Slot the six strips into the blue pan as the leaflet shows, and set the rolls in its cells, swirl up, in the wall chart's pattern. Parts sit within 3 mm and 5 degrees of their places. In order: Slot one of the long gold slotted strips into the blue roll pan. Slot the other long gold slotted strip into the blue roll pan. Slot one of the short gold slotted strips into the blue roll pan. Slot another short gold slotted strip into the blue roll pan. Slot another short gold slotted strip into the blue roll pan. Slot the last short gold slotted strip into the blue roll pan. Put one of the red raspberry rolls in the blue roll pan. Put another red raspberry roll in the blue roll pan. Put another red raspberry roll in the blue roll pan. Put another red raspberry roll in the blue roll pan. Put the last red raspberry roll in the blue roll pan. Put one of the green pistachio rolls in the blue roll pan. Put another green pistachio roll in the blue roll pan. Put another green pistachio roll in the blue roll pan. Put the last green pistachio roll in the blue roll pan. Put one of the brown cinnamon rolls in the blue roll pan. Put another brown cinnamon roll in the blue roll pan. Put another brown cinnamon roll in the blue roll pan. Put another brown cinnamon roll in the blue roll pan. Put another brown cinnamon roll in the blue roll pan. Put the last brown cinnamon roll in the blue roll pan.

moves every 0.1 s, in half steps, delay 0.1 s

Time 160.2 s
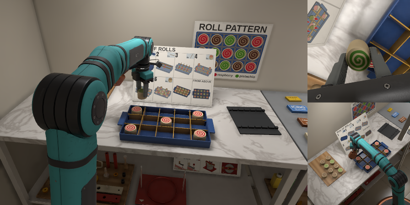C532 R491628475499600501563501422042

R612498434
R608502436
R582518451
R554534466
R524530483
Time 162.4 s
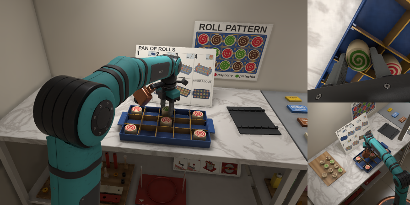C532 R518643459500600500562500422042

R498512496
hold
hold
hold
R498498499500500500513
R498496499
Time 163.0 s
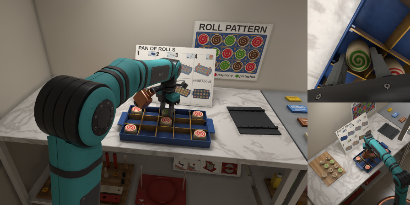C532 R518646459500600500562500422042

hold
R498490499
R498464499
R493434502
R473416514
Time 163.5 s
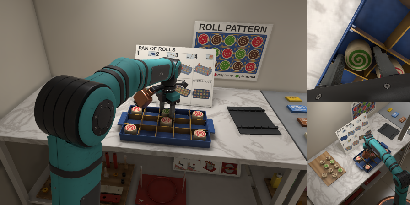C532 R518644459500600500562500422055

R446422528
R415452546
R395480558
R386500566
R384504565
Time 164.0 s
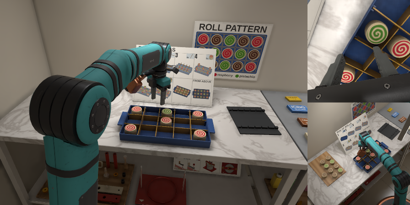C532 R505631467500600500562500422055

R384506565
R383504564
R383506567
R383504567
R383504567
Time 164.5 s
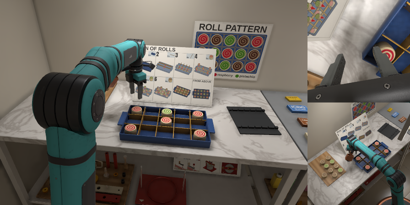C532 R478632481500600500562500422055

R383504567
R384506565
R384506565
R384506565
R387504565
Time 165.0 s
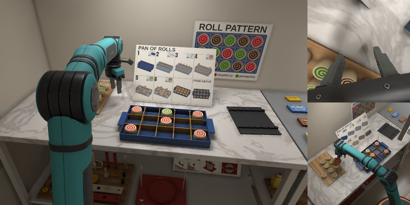C532 R451634496500600500562500422055

R400504558
R421502546
R453500526
hold
hold
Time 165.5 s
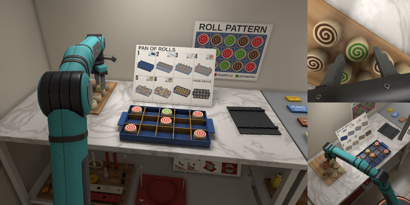C532 R430635508500600500562500422055

hold
hold
R501498498
hold
R504498498
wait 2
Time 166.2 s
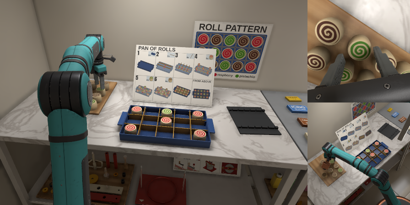C532 R430635508500600500562500422055

hold
R501516496
R501534496
R501546496
R503540497
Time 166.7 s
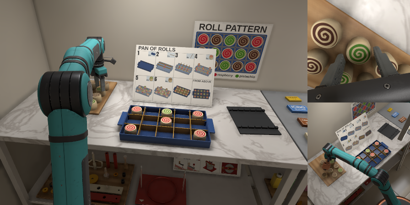C532 R430639508500600500562500422055

R503524497
R501510498
hold
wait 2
R500498497500500500497
hold
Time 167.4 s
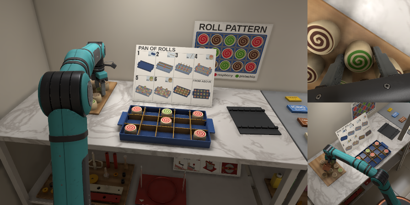C532 R430644508500600500562500422055

hold
R501498498500500500497
hold
R503498497500500500497
hold
